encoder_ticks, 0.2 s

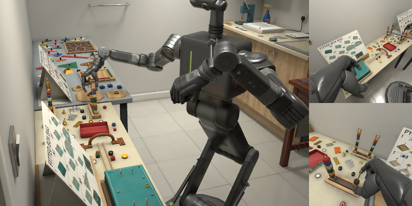R joints -39 48 63 88 86 -70 -8, 243 -643 120, 17 36 -92, 91 -42 0, 29, tips 15 15 124, 15 75 126, 7 44 68, -10 41 60, -22 39 55. L joints 75 52 -39 99 103 -91 15, 429 201 375, -27 -28 -92, -76 65 2, 29, tips 15 -16 124, 15 -78 125, 6 -44 74, -10 -41 66, -22 -39 59. Torso joints 344. Base. Camera 1232 872 826, -64 -65 -41, -71 70 1
1605,2597,2765,3053,3032,1253,1954,29,15,15,124,15,75,126,7,44,68,-10,41,60,-22,39,55,2896,2640,1609,3175,3220,1008,2213,29,15,-16,124,15,-78,125,6,-44,74,-10,-41,66,-22,-39,59,344,0,0,2048

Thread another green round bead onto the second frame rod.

1585,2626,2832,3079,3042,1198,1999,30,15,16,124,15,77,126,6,44,74,-10,40,64,-21,39,57,2896,2640,1609,3175,3220,1008,2213,30,15,-16,124,15,-77,125,6,-43,74,-10,-41,65,-21,-39,59,344,0,0,2048
